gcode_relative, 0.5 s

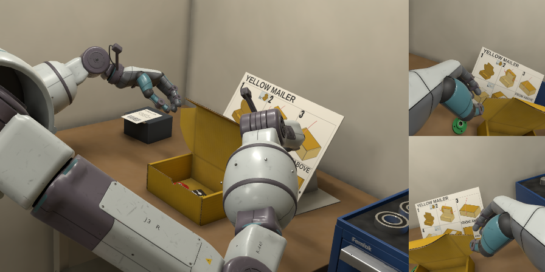R 829 -100 228, 26 71 -66, 95 -31 3, 22, tips 21 37 153, 30 79 155, 6 79 154. L 852 311 199, 20 -80 -57, -97 -24 0, 22, tips 21 -37 153, 30 -79 154, 6 -79 154. Base. Camera -324 -1127 873, 63 68 -38, 75 -65 7

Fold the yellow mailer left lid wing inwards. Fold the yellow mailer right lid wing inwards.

T1 G91 G1 X14.4 Y-3.6 Z-24.8 A4.4 B0.5 C2.1 S22.4
T2 G91 G1 X0.0 Y0.0 Z0.0 A0.0 B0.0 C0.0 S22.2
